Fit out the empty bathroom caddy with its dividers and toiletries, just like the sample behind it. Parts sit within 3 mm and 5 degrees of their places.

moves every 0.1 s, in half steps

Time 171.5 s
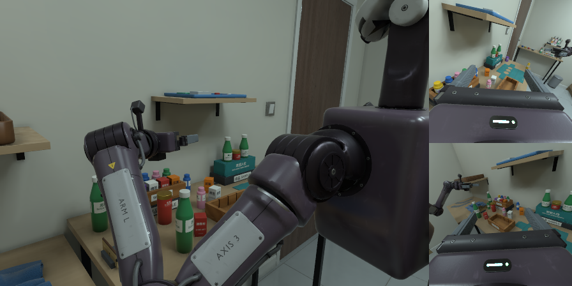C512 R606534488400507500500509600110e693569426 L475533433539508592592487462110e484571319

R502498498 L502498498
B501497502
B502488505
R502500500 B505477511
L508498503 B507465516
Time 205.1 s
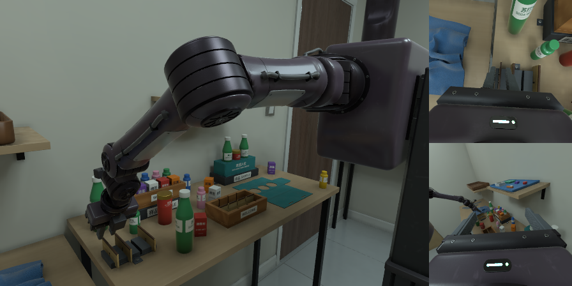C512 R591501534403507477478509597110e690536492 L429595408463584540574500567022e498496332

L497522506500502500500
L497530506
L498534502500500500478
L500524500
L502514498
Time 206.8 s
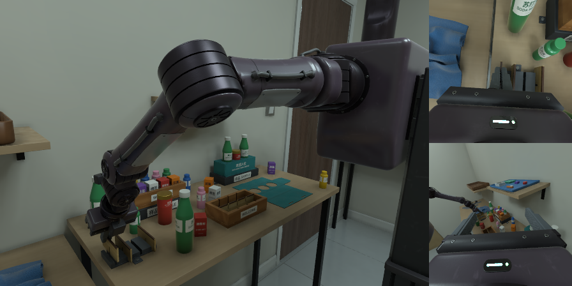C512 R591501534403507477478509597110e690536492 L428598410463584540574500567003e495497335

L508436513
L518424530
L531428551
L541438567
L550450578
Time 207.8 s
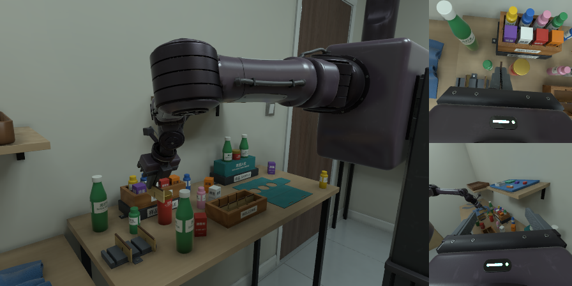C512 R591501534403507477478509597110e690536492 L453573444463584540574500567003e490494343

L577488569
L585496564500502500500
L588500559500504500500
L592502555500508500500e471490576
L593506551500512500500
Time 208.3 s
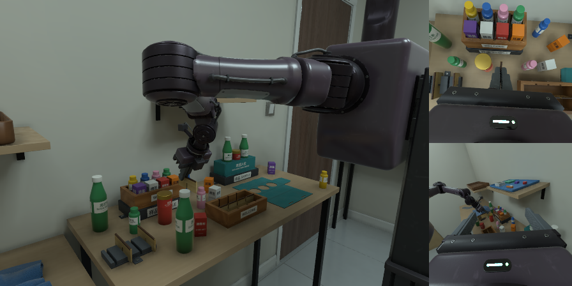C512 R591501534403507477478509597110e690536492 L477573462465584542577501564003e482492361

L595510546500514500500
L598518540500510498500
L597524534
L592532529502494500500
L584540524502486500500
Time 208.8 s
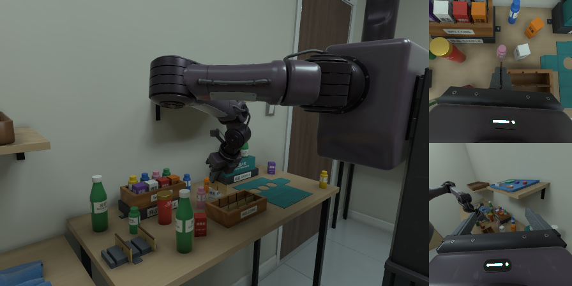C512 R591501534403507477478509597110e690536492 L503580472466584543579500562003e479495386

L562548514500486500500e517526603
L537550507500490500500
L516538500500494500500
L503524494
hold
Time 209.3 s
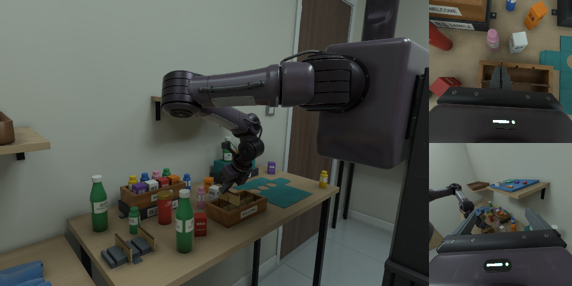C512 R591501534403507477478509597110e690536491 L510590474463584540574500567003e481501401

hold
hold
hold
hold
hold
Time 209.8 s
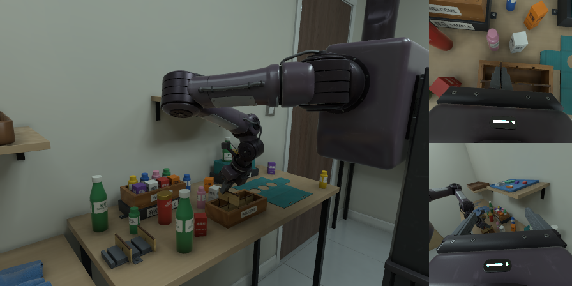C512 R591501534403507477478509597110e690536492 L510590474463584540574500567003e481501401

L497500494
hold
hold
hold
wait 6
L502502498
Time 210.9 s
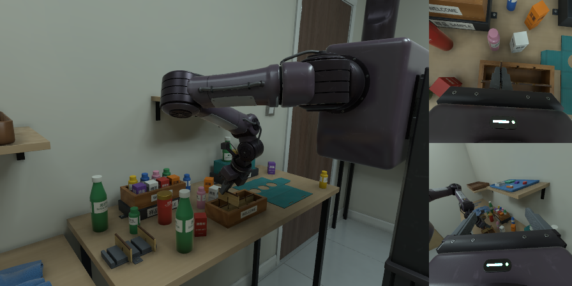C512 R591501534403507477478509597110e690536491 L510590474463584540574500567003e481501401

L502508500
L502510500
L502508498
L500508498
L500508498
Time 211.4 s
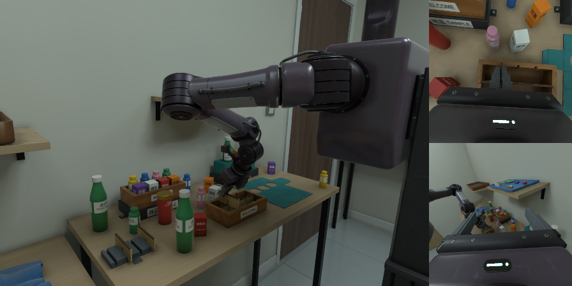C512 R591501534403507477478509597110e690536492 L510593474463584540574500567003e482503401

L500508498
L499510496
L501510496
L502508498
L500508498
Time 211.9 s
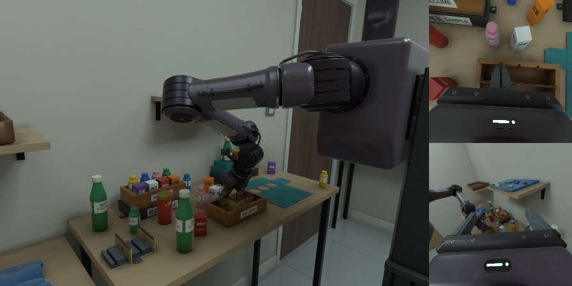C512 R591501534403507477478509597110e690536491 L510596474463584540574500567003e482504402

L499508496
L499510496
L500510498
L502508498
L502508498
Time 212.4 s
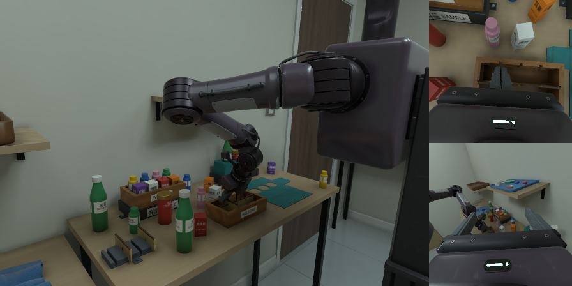C512 R591501534403507477478509597110e690536491 L510599474463584540574500567003e482505402

L500508498
L500508498
L499510496
L499510496
L500508498
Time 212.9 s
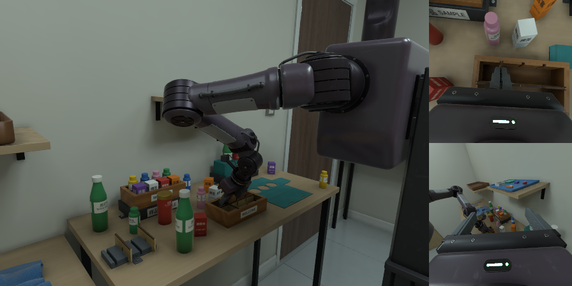C512 R591501534403507477478509597110e690536491 L510602474463584540574500567003e482506402

L500508498
hold
hold
hold
L500500498
hold
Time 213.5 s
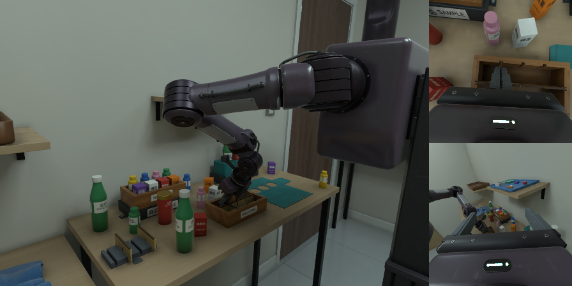C512 R591501534403507477478509597110e690536492 L510602474463584540574500567003e482507402

hold
hold
L500498498
hold
hold
hold
L499498496500500500512
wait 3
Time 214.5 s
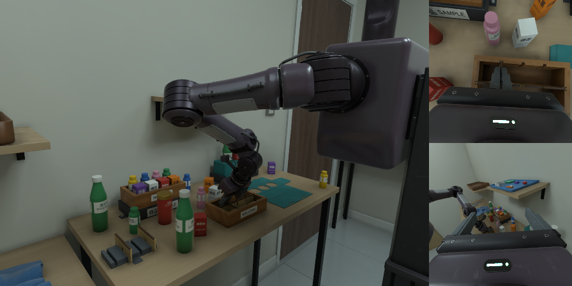C512 R591501534403507477478509597110e690536491 L510602474463584540574500567007e482507402

hold
hold
L502498498
L502484498
L500468498
L489450495502502500500
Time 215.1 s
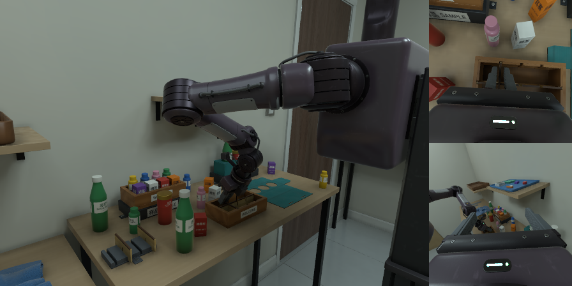C512 R591501534403507477478509597110e690536491 L510598474463584540574500567015e482506401

L475436491502506500507
L450436484500512500500
L429444479500516500500
L416456470
L409464465
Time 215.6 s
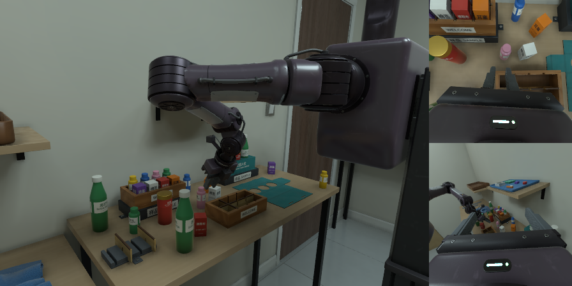C512 R591501534403507477478509597110e690536491 L495583470467584544580500560022e479495380

L408472459500496500500
L408476455500488500500e515486430
L411482447500486500500e516492432
L412484443500490500500e519498429
L417490436500494500500e525498430
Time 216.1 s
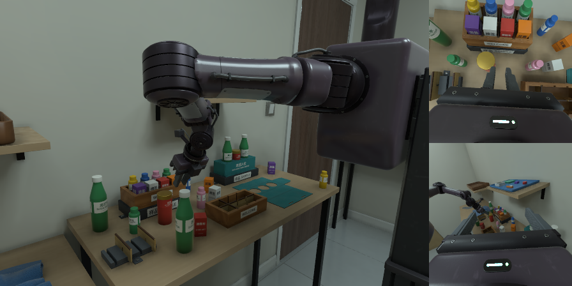C512 R591501534403507477478509597110e690536492 L470577457464584541575500566022e483493358

L421494431e527506430
L426496427e534508433
L430500422
L433502420
L441510417
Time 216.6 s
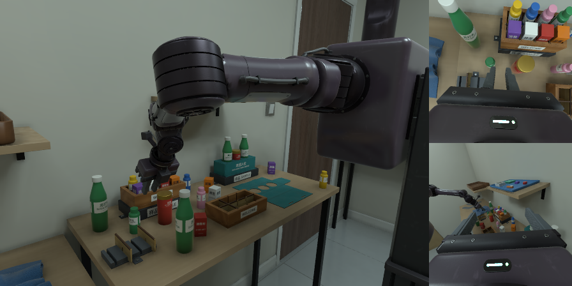C512 R591501534403507477478509597110e690536492 L449577437464584541574500567022e492495339

L447516414
L451524414
L460536422
L470546435
L485554462
